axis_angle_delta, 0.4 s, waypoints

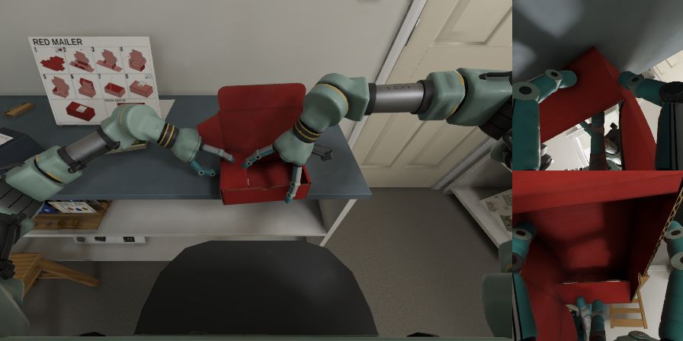R 452 -48 861, 2 38 -93, -85 50 18, 142, tips 0 -82 146, 71 41 146, -71 41 146. L 509 98 853, 12 -75 -65, 99 7 10, 56, tips 0 36 146, 32 -18 147, -31 -17 146. Base. Head 0 49. Camera 104 1 1271, 66 0 -75, 0 -100 0

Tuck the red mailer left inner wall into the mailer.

right position: -0.3 1.4 -2.8; rotation: -0.65 0.47 -0.60 6.4; thumb: 0.0 0.0 0.0; index: 0.0 0.0 0.0; middle: 0.0 0.0 0.0
left position: 0.0 0.0 -0.1; rotation: 0.81 -0.20 0.55 0.5; gripper: 5.4; thumb: 0.0 0.0 0.0; index: 0.0 0.0 0.0; middle: 0.3 0.1 0.0
base: 0.0 0.0 0.0
